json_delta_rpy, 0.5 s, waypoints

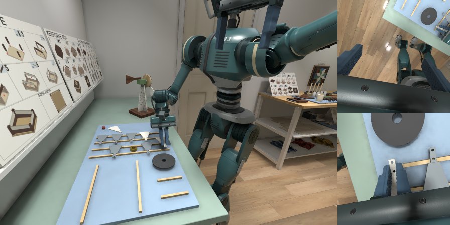R 371 20 837, 4 30 -95, 97 -24 -3, 10. L 332 302 1242, 0 -1 -100, 0 -100 1, 110. Base. Camera 665 569 1209, -46 -82 -34, -88 48 4

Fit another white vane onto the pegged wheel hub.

{"right": {"position": {"x": -58.1, "y": -43.0, "z": 70.8}, "rotation": {"roll": 34.9, "pitch": 3.4, "yaw": 12.9}, "grip": 0.00}, "left": {"position": {"x": 0.1, "y": -0.5, "z": -0.2}}}
